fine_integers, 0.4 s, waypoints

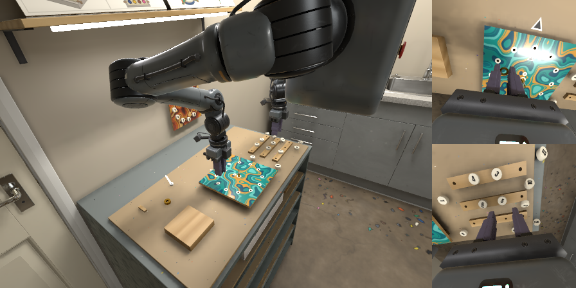R 282 -343 104, 0 0 -100, 1 -100 0, 36. L 336 64 100, 0 0 -100, 0 -100 0, 19. Base. Camera -86 584 633, 55 -66 -52, -79 -61 -7
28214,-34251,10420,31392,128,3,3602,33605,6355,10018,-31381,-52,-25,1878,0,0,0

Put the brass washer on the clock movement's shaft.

28209,-34260,10431,31399,126,10,3602,29287,-136,10372,-31381,-45,-17,2,0,8,0
